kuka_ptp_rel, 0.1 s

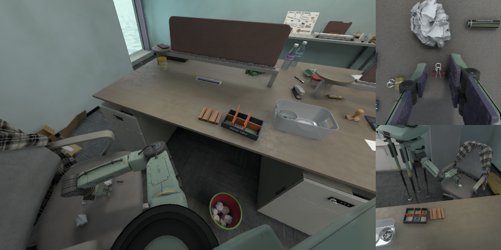R joints 10 64 -103 93 51 -85 -69, 635 312 538, 20 -8 -98, -35 -94 0, 28. Torso joints 604. Base. Camera 231 -29 1335, 65 -25 -72, -36 -93 0

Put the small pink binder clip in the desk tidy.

GRIP(0.5)
